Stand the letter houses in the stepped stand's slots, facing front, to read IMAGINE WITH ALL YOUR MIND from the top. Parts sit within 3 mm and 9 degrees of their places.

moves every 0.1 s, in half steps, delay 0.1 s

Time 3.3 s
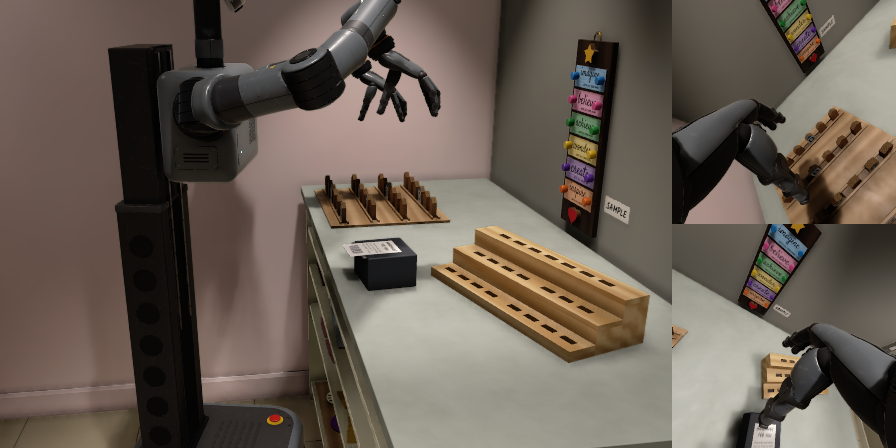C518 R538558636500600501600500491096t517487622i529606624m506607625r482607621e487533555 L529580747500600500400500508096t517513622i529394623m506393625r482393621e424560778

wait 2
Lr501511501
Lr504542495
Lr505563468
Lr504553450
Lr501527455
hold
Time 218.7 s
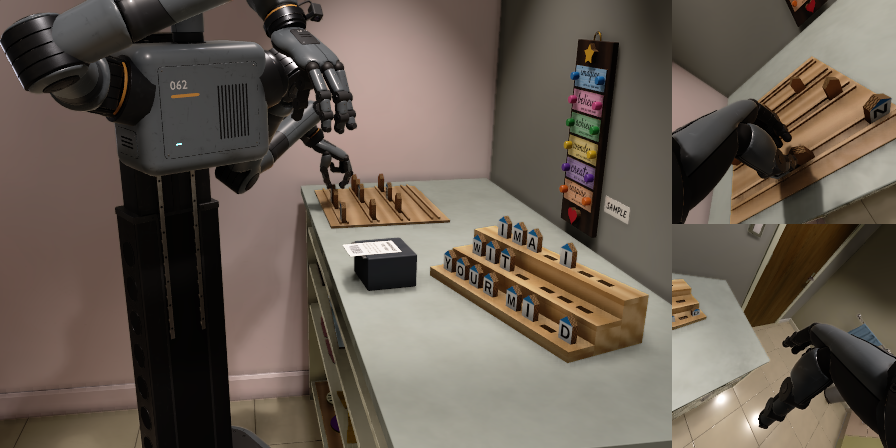C518 R492542508501600500563500422096t517487622i529606623m506607625r482607621e398517488 L496630736500600500402500483021t517472624i525435625m506434625r487460567e438601655

L501522498t500493500e520512488
Lt500493500i500505500m500506500e510506495
L500504500t500498500i500505500m500503500
Lt500497499i500502500m500501499
Lt501488495i500504498m500505497r500500499
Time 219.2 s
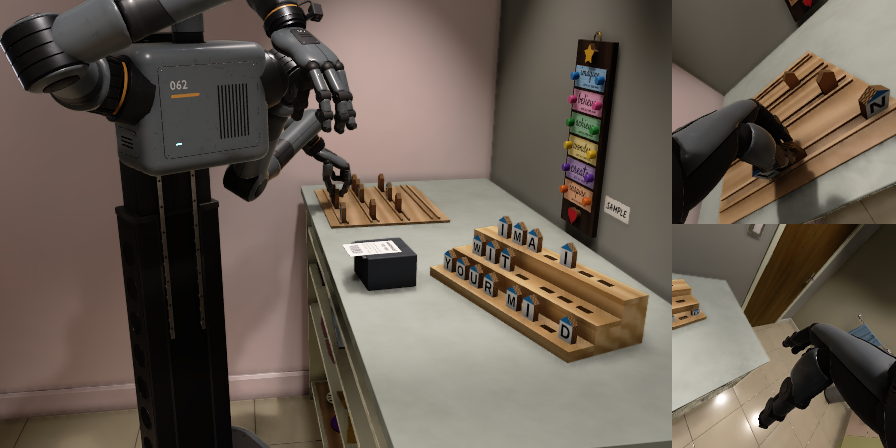C518 R491542507501600500563500422096t517487622i529606623m506607625r482607621e398517488 L496633736500600500402500483010t517467625i525441625m506440625r487460567e441602654

L500502500t502477491i499508496m500509495r500500497
L500498500t503472488i499512495m500513494
L501484498t503474489i499513495r500500497e513506499
L507466494r500500497e528510500
L521456478500508500500r500500497e541516499
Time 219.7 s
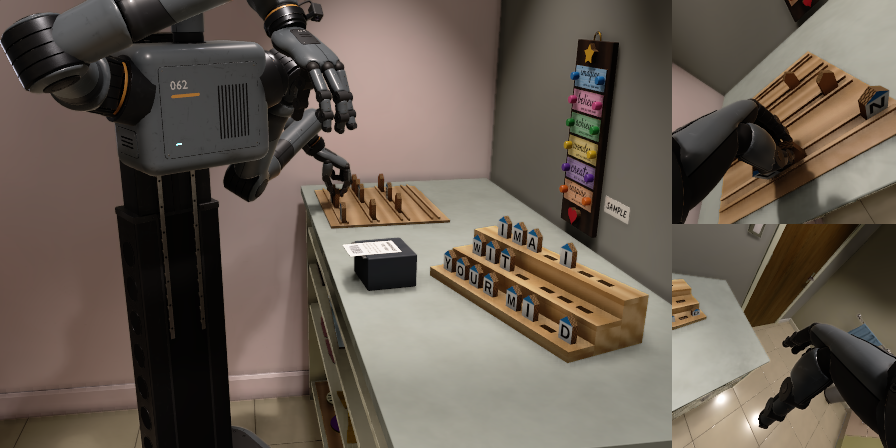C518 R491542508501600500563500422096t517487622i529606623m506607625r482607621e398517488 L496631735500600500402500483007t517464623i525440624m506440624r487460563e443604654

L539452461500518500500r500500497e555518496
L555454446500528500500e573520494
L564456439499534502500r500499497e571516495
L569460434499536502500e549508500
L569460433500536500500e533504504
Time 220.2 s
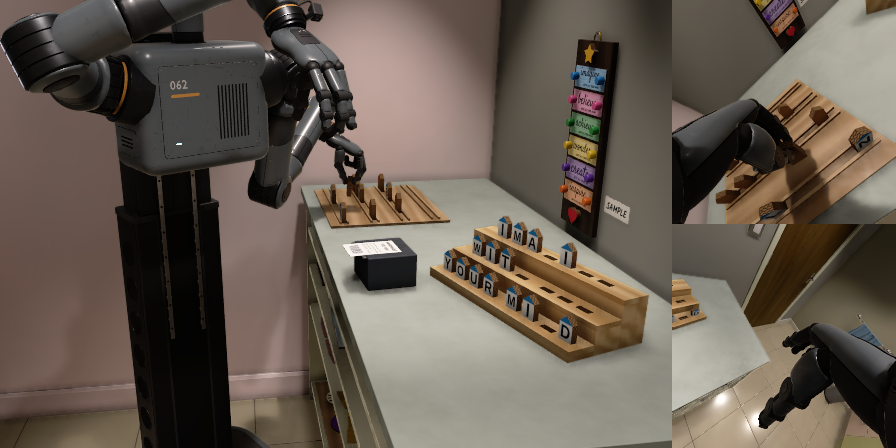C518 R492542508501600500563500422096t517487622i529606623m506607625r482607621e398517488 L509619723500600500400500504007t517464623i525440624m506440624r487459559e459608652

L569462433500536500500r500499498e522500509
L570464431498536499500e500494522
L572466431498536499500e478484539
L570470431498536499500e471478551
L570470431498536499500e476470561
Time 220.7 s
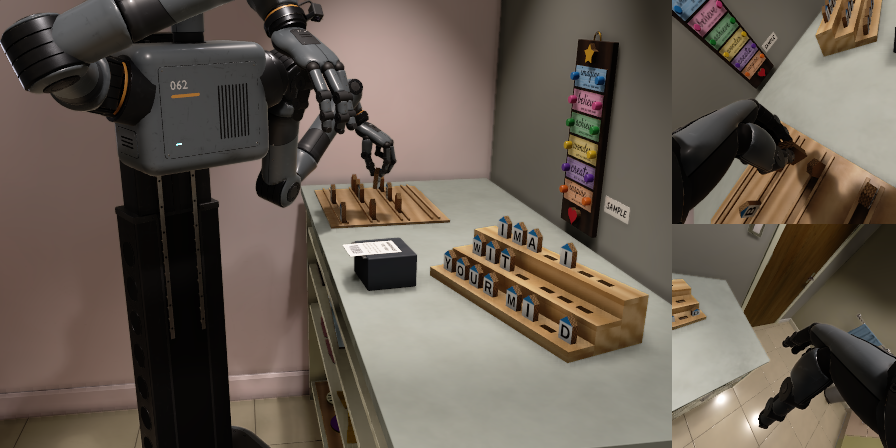C518 R492542508501600500563500422096t517487622i529606623m506607625r482607621e398517488 L530609703500600501409499540007t517464623i525440624m506440624r486458557e458605660

L572470431498536499500e486464570
L572470431498534499500e497458574
L572472431498534499500e506450578
L573474430499536497500e529454569
L573476430499536497500e554466549
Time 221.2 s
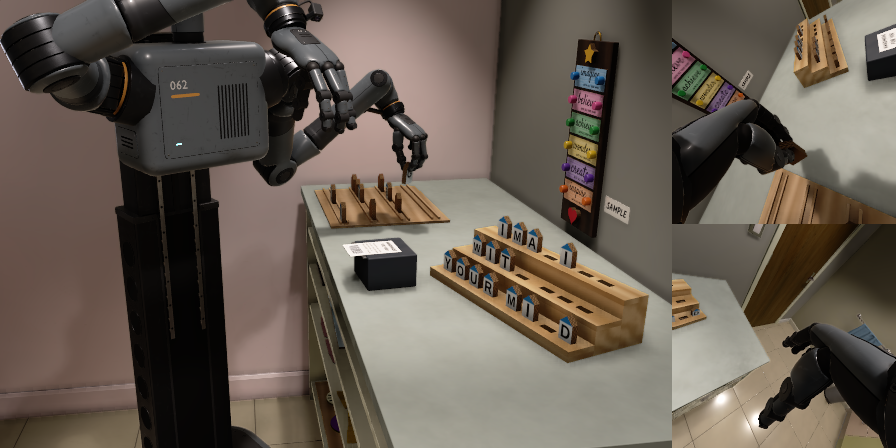C518 R492542508501600500563500422096t517487622i529606623m506607625r482607621e398517488 L547602686499600501424499565007t517464623i525440624m506440624r486458557e459594679

L573476430499536497500e564464546
L573478430498534499500e572464537
L563482439498530499500
L555484448499526497500
L541490462501518498500
